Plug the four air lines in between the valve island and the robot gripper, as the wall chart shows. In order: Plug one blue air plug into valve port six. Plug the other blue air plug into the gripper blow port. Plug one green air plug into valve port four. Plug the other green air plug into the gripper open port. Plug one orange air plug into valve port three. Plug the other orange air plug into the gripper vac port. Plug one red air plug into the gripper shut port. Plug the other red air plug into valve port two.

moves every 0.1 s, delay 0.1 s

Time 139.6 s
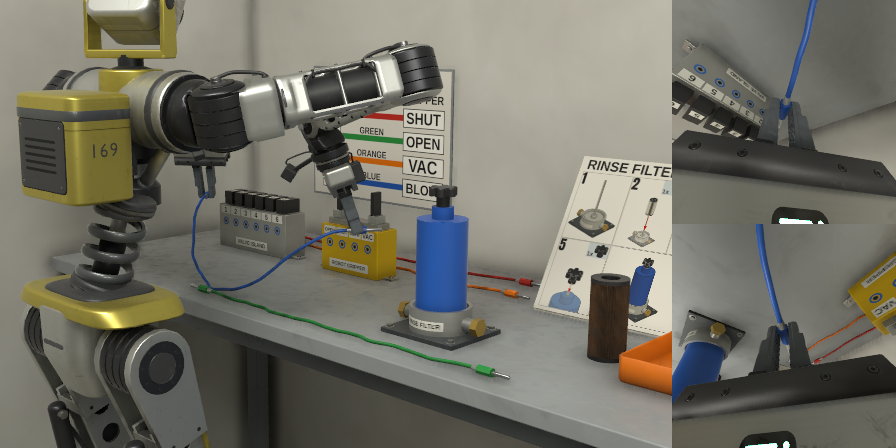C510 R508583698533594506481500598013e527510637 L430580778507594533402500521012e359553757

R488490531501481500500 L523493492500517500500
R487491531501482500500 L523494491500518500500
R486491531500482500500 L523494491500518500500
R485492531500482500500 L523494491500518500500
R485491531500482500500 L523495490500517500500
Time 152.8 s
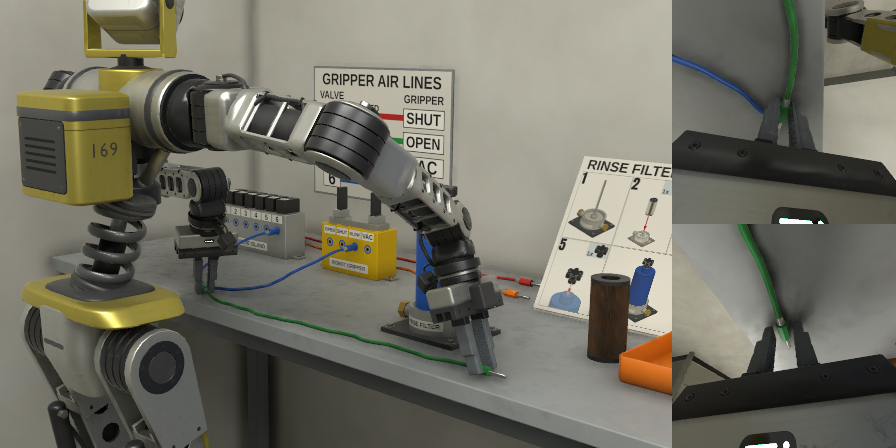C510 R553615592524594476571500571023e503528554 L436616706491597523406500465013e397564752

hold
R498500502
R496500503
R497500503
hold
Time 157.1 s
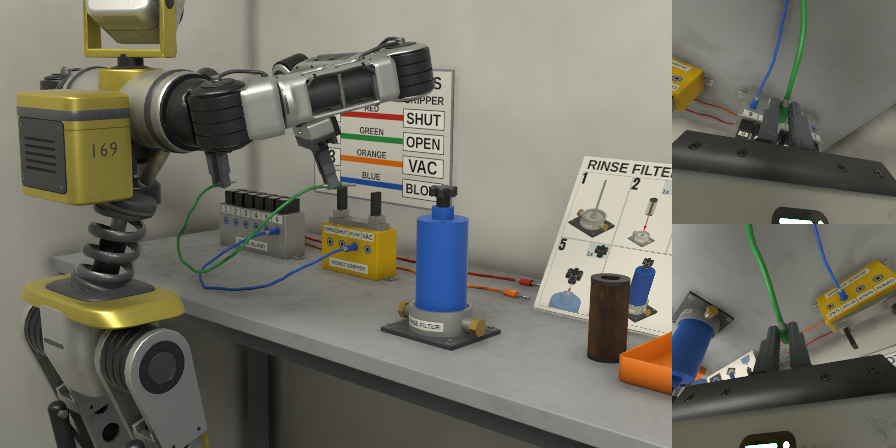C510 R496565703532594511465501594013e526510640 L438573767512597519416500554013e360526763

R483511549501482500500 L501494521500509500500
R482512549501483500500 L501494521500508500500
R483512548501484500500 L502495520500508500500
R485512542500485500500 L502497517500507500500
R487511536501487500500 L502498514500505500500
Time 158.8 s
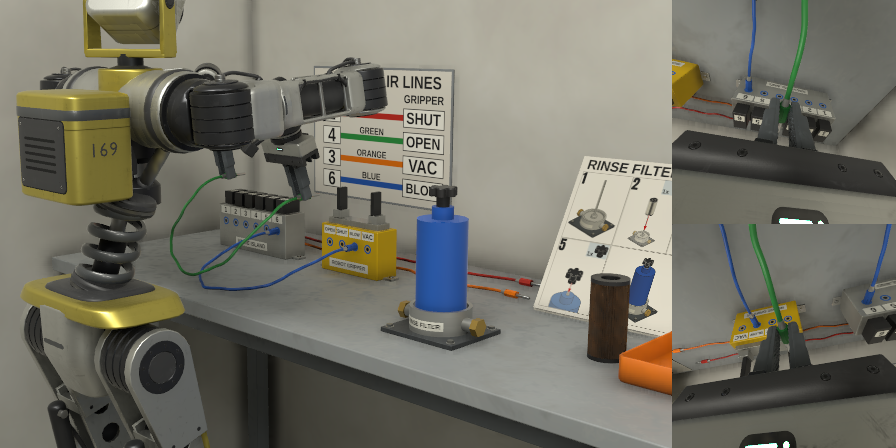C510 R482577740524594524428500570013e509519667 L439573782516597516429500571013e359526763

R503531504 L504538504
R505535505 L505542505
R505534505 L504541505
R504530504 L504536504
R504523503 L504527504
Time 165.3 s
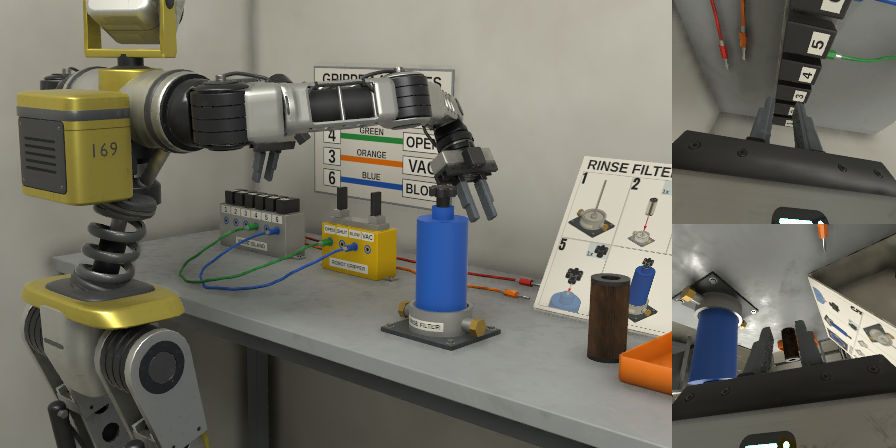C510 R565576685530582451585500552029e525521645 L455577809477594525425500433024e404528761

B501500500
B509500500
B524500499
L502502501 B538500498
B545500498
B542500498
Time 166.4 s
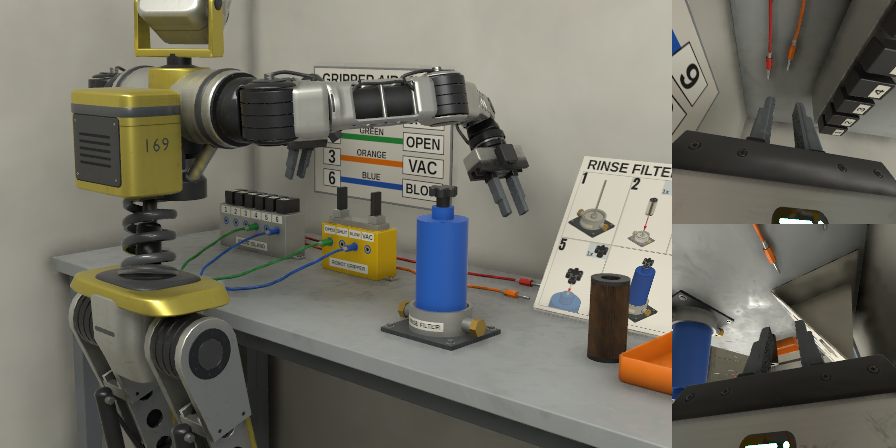C510 R582577700530582451586500552029e541521660 L473577825477594525425499434024e421528777

hold
hold
hold
R500504500 L500504500
R500510500 L500510500
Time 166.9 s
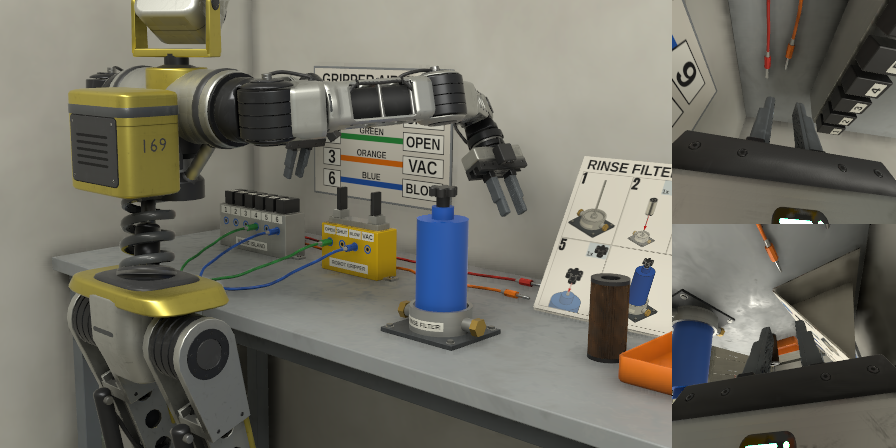C510 R581576700530582451586500552029e541521660 L472577824477594526425500434024e421528777

R500518500 L500518500
R500525501 L500525500
R500531501 L500532500
R500535501 L500535500
R500533500 L500533500
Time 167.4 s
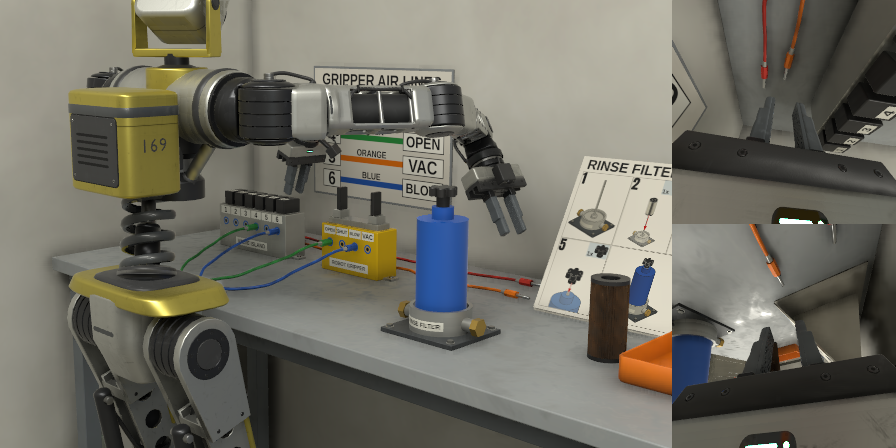C510 R581588700530582451586500552029e541527661 L472588824477594526425500434024e421533776

R500528500 L500528500
R499520500 L500519500
R499512500 L500511500
R500505500 L500505500
hold
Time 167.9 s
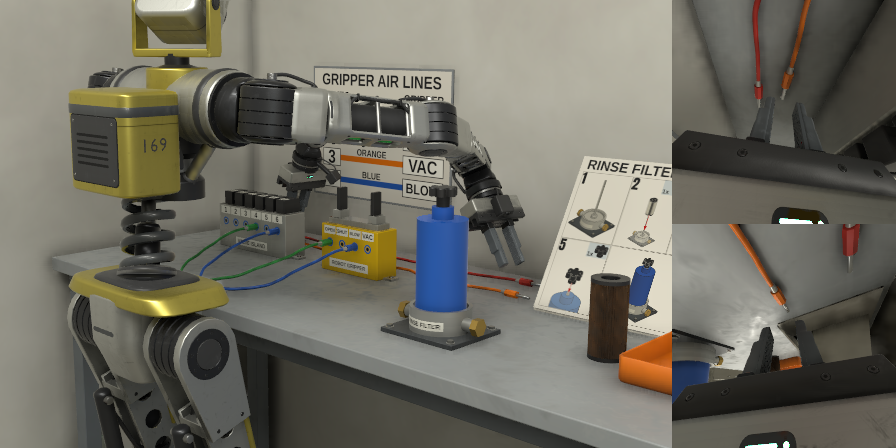C510 R581601700530582451586500552029e539534664 L472602824477594526425499434024e423540774

hold
R500504501 L501505500
R500510501 L501510500
R500516500 L500515500
R500519500 L500519499
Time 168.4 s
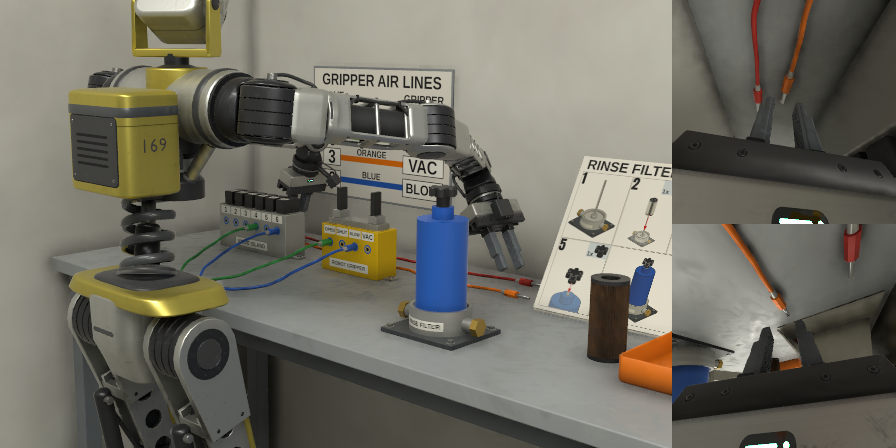C510 R581603701530582451586500552029e538536665 L472604824477594526425500434024e423541774

R500519500 L500520499
R499518500 L500518499
R499514500 L500514500
R500510500 L500510500
R500507500 L500506500500500499500
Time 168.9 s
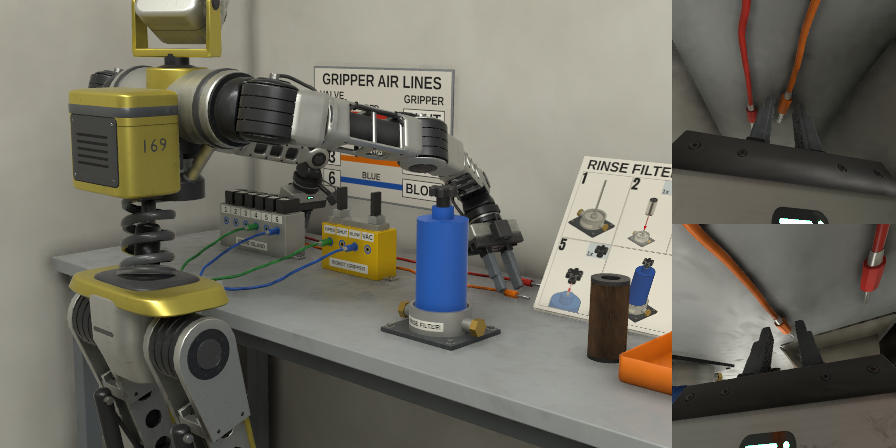C510 R581614700530582451586500552029e535542668 L472614824477594526425500434024e426546771

R500504500 L500504500
hold
hold
R500501500500499500471 L500500500500500500476
hold
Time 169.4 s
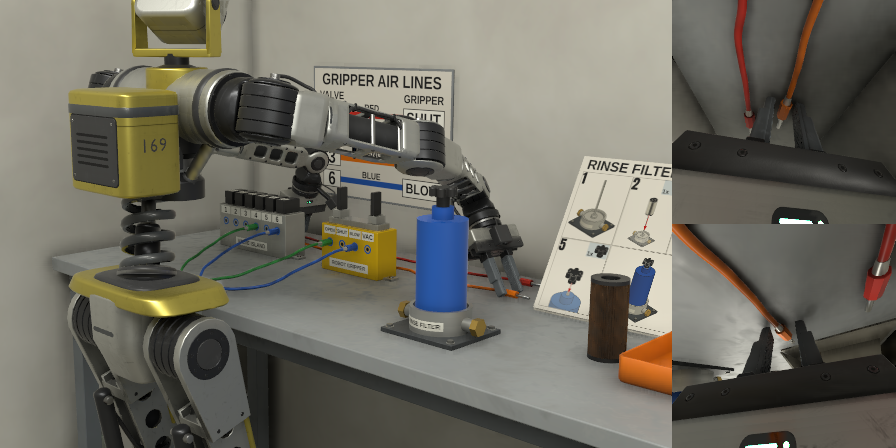C510 R581615701530582451586500552029e534543668 L472616824478594526425500434024e426547771

R501501500501500500500
hold
hold
hold
hold
R500498499 L500496500
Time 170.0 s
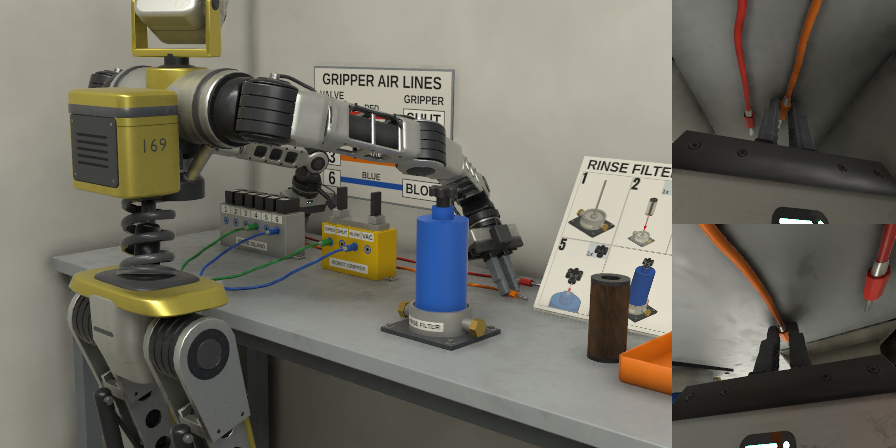C510 R581615701530582451585500552013e535543668 L472616824478594525425500434013e426547771

R500493499 L500492500e498492504
R501484500 L500484500e497489506
R500476500 L499476500
R499466501500498500500 L498467501500501500500
R497459503499496500500 L496460501500503500500
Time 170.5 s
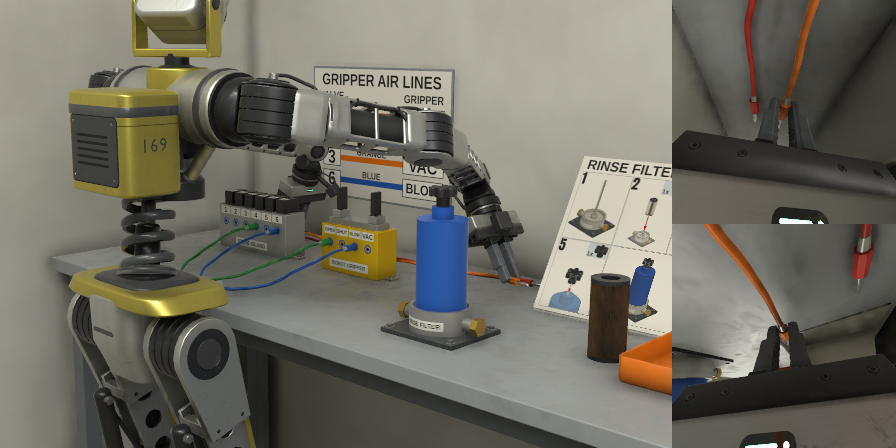C510 R581607701531582452585499553013e537538665 L472607824478594526425500434013e424542773

R496455506499492500500 L494456502500507500500
R494454508500488501500 L491456504500510500500
R492453509500485501500 L488457505500513501500
R490454510500483500500 L486457505500515501500e475479508
R489457509500483500500 L485459504499515500500e475478507
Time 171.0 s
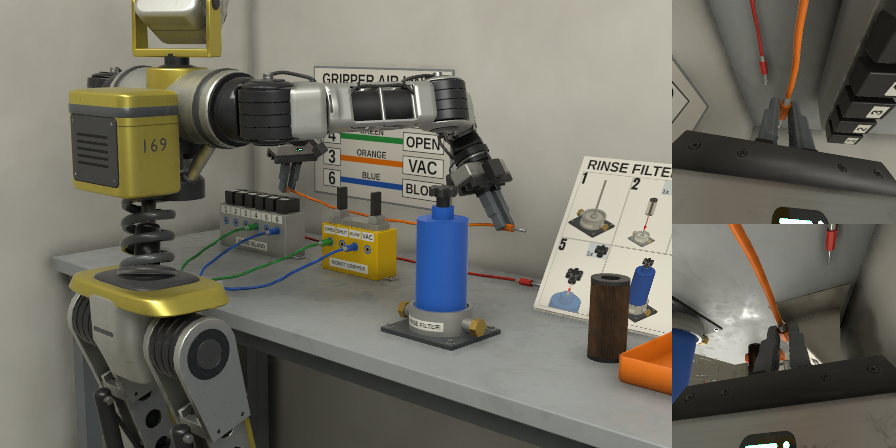C510 R577581705540582460571500570013e542524658 L467583826483594530414500449013e412533779

R488460507499483500500 L484462504499515500500
R487464506500482500500 L482465503500515500500
R486467504500482500500 L481468501500515500500
R483473502500482500500 L480473498500514500500
R481478501500482500500 L480478497500514500500
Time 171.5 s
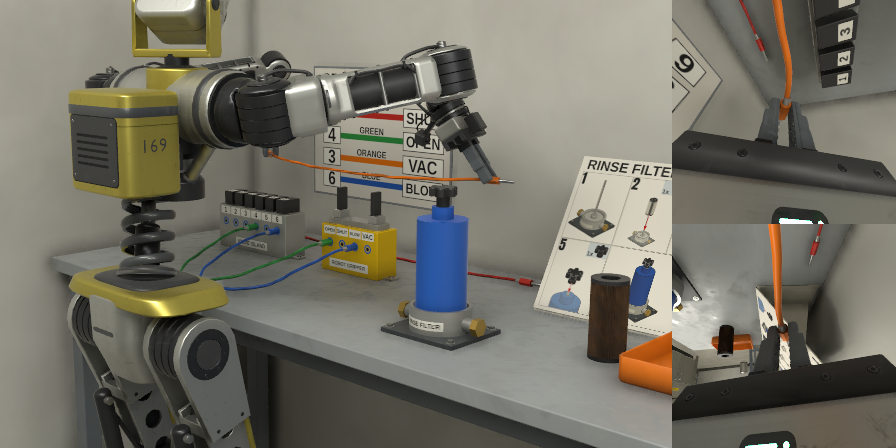C510 R570561708552582476543499590013e544511650 L458563827492594533403501476013e398524781

R479484499499482500500 L480483495500515500500
R477489498499483500500 L480487493500515501500
R475495499500483500500 L480492490500515501500
R473500500500482501500 L481497488500515500500
R470506500500482501500 L482501485499515500500
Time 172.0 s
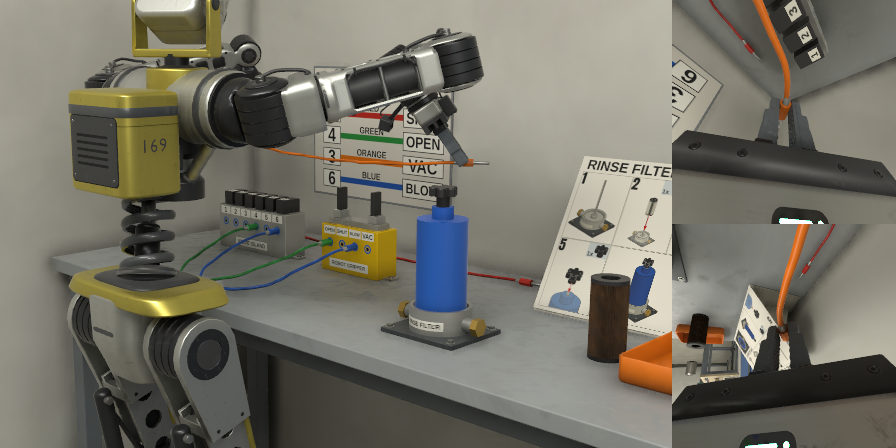C510 R557554708557582495510500599013e545506642 L447555822502594534400500505013e382522780

R467510501500482500500 L483505483499515500500
R465514503500482500500 L485508481500514500500
R463516505500482500500 L487510479500514500500
R462519508500482501500 L489513477499515500500
R461522510500482501500 L490516476499515500500
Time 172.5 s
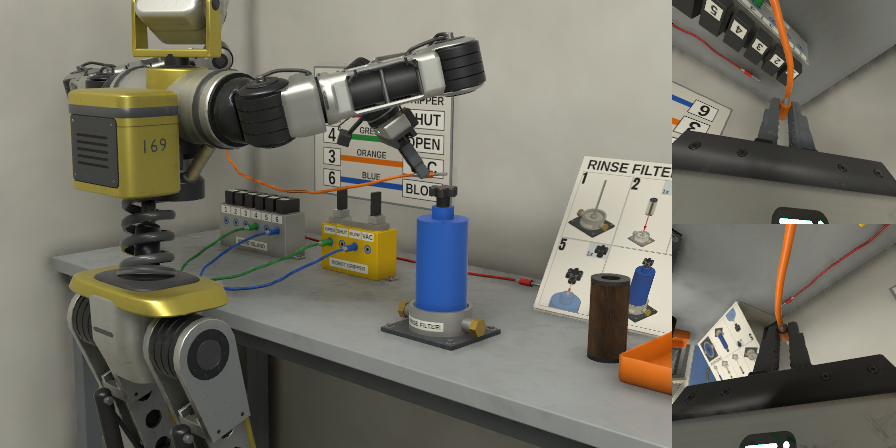C510 R538561709556582515475500597013e545508640 L438559812511594532406500533013e366524776

R459524512500482500500 L492517475499515500500
R458524513500482500500e495505525 L495517473499515500500
R457525515500482500500e494507528 L496518473500514501500
R458525515500482501500 L496518473500514500500
R462522514500484501500 L496516476499513500500
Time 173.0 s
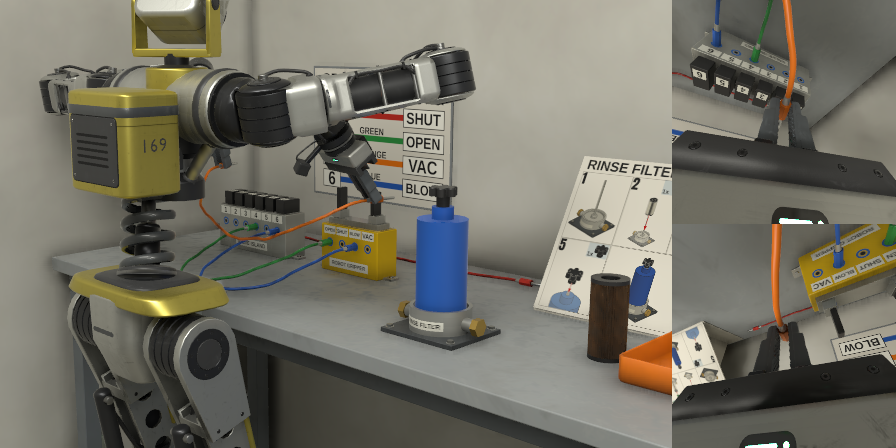C510 R514574716548582533443500583013e543512652 L435569797519594528419500558013e354525770

R468518511500487500500 L497513480499511500500
R477513508500490500500 L498509485500508500500
R486508505500494500500 L498505491500505500500
R494504502500497500500 L499502496
L500501499
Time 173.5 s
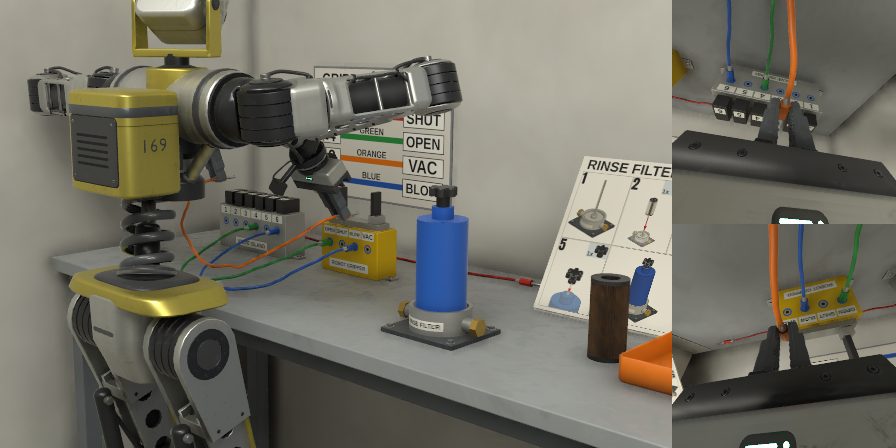C510 R501582721540582541429500570013e539517664 L433574789523594524429500570013e349525766

hold
hold
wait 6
R501503501 L501505501
R501508502 L501512502
R502515503 L502523503
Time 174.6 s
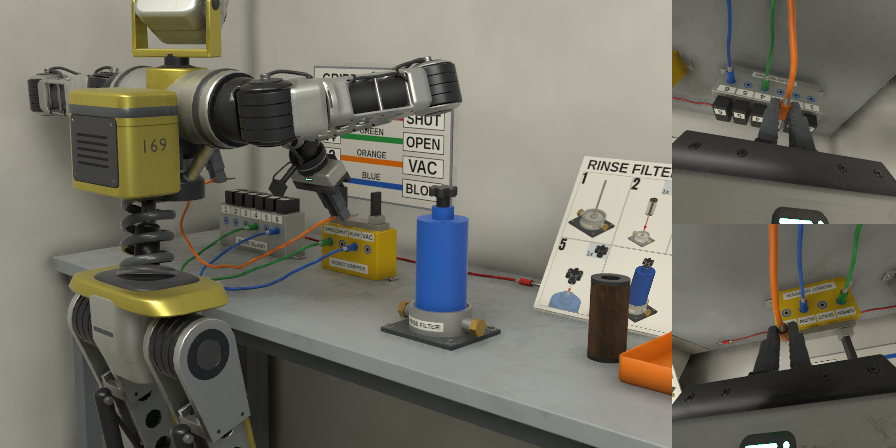C510 R501583721540582541429500570013e539518664 L434576789523594524429500570013e349526766

R504521504 L504532504
R505526504 L505538505500501500500
R505528505500500501500 L505541505
R504525505 L505536505
R504520504 L504528505
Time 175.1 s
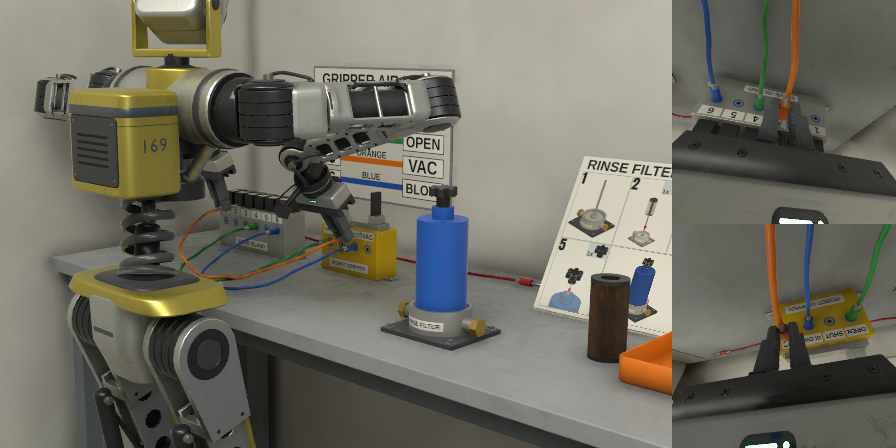C510 R503595723540582541429500570013e539525665 L436593791523594523429500571013e352529768

R504513504 L504517504e508502505
R504507504500500500500 L505508504
R505503505 L505502506
R506501506 L506501506
R508500508 L508500508
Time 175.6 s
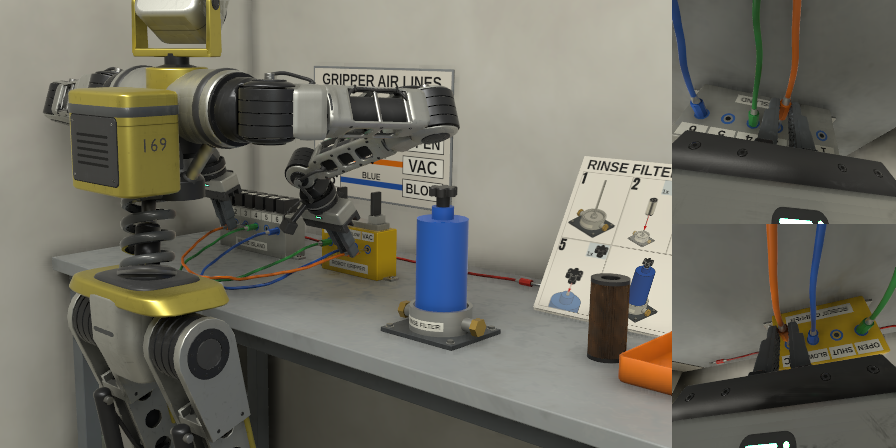C510 R506601726540582541429500570013e538528665 L438602794523594523429500571013e356531771

R510500509 L510499510
R511500510 L510499510
R513499512 L512499512
R512499511 L511499511
R513499512 L512499513
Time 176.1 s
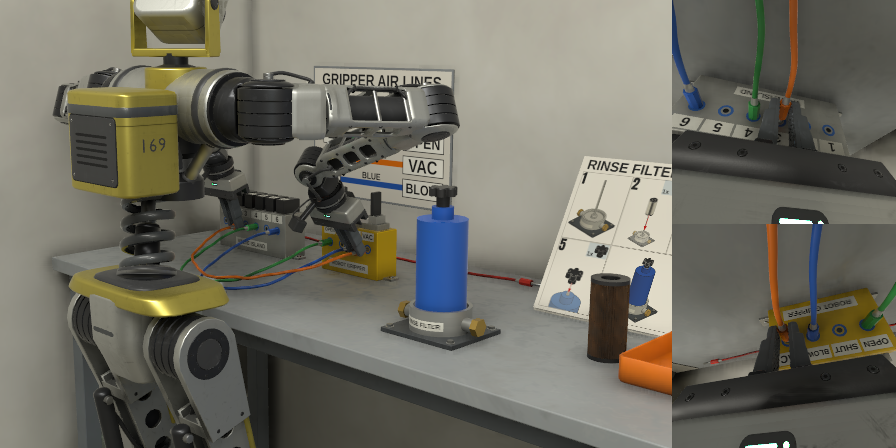C510 R509602730539583540428500570013e539528665 L442602797522595522429500571013e361532773

hold
L505499505
R503499503 L503499504
R501499501 L502499502
R500499499 L500499500
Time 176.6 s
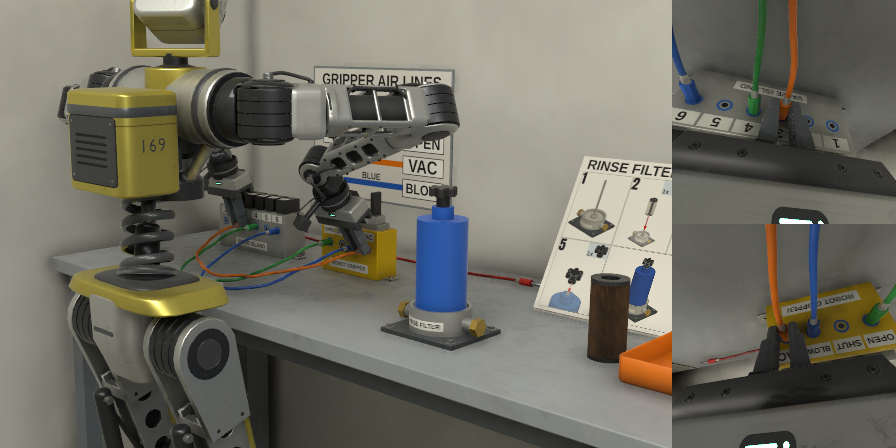C510 R511601732539583540428500570013e539528665 L443602799522595522429500571013e362532774

R499499498 L499499499
hold
hold
R499499498500501500515 L499499499500500500514
hold
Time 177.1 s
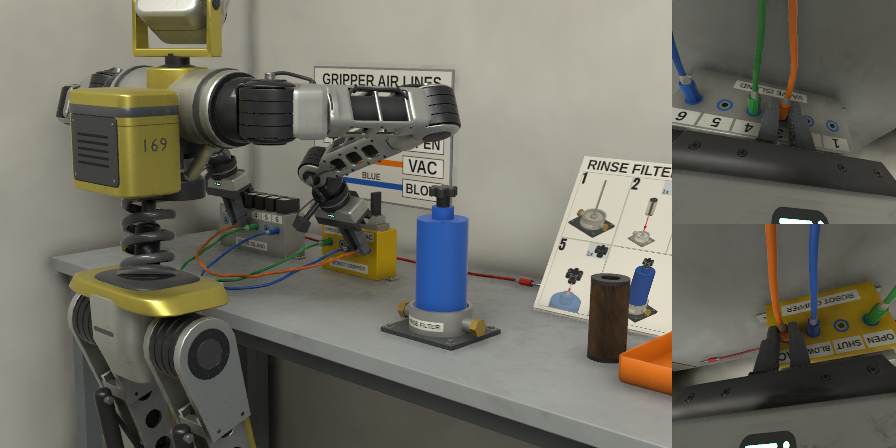C510 R511601732539582541428499570013e539528665 L443602799523594523429500571013e362532773

hold
hold
R500499500500500500472 L500499500500500500473
R499496500 L500496500
R499490498500500500514 L498490498500500500512
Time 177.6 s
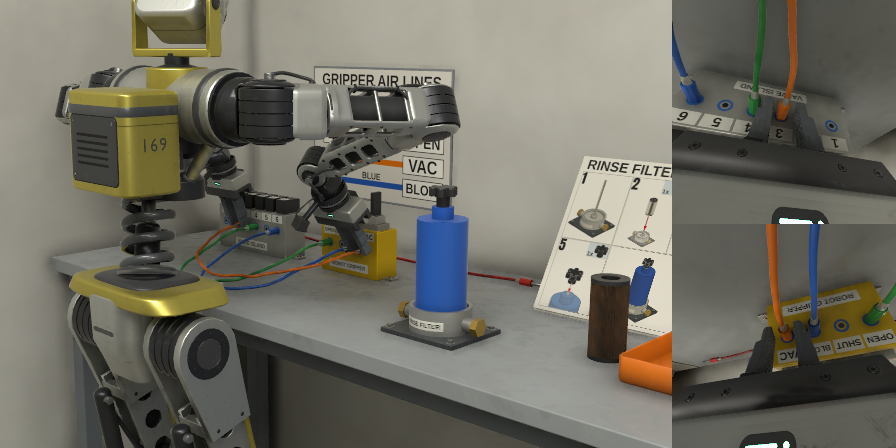C510 R511601731540582541429499570013e539528665 L443602799523594523429500571013e361532773

R498482496 L496482497501499500500
R501472493501502499517 L494473495501497499510
R506472490499506500500 L495471495500494499500
R515472490499510501500 L497470499501490499500
R522472488499514501500 L499469501502487499500
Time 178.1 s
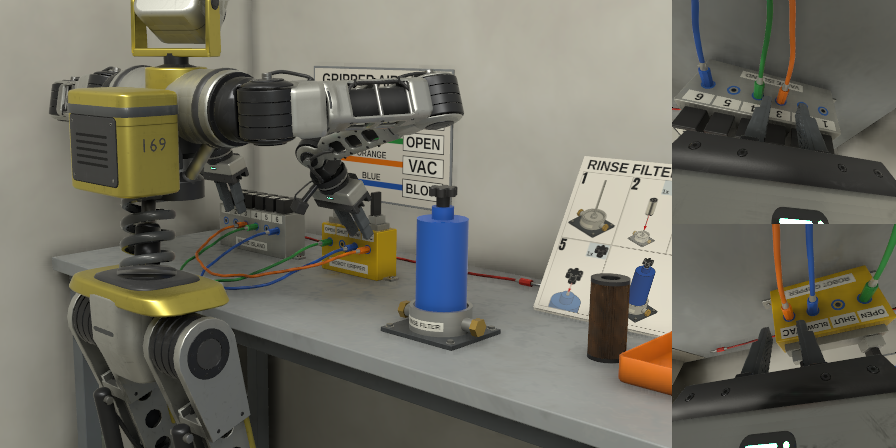C510 R512591728541582539432500573032e540522662 L441591797523594525426500567031e358529772

R529473488499516501500 L502470505502485499500
R533475491499517501500 L506473509502483499500
R535477493499517500500 L509475513502483499500e518494510
R537478494499517500500 L512477516502483499500
R537478494500517501500 L514478518502483499500
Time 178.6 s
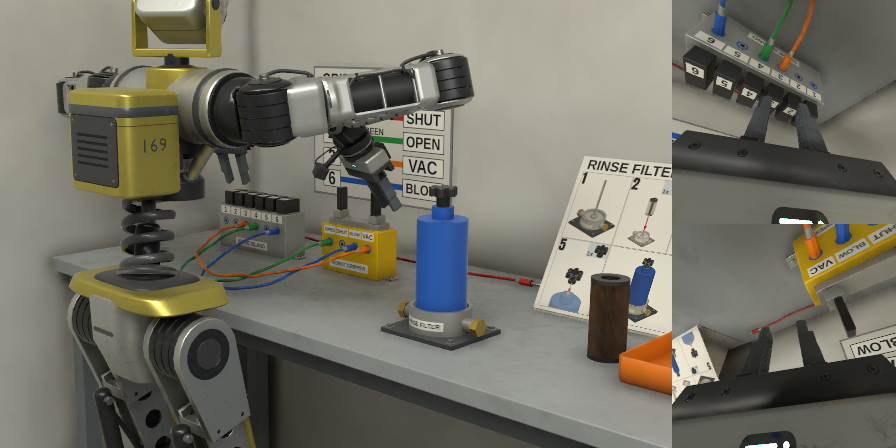C510 R530575723550584522459500591032e543513652 L444574802515592535408500540031e365526775

R538479495500517501500 L515479519502483499500
R538480496500517501500 L516480520503483500500
R539481496499517501500 L517481521503483500500
R539481497499517501500 L518482521503483500500
R538480497500517500500 L518482521503483500500
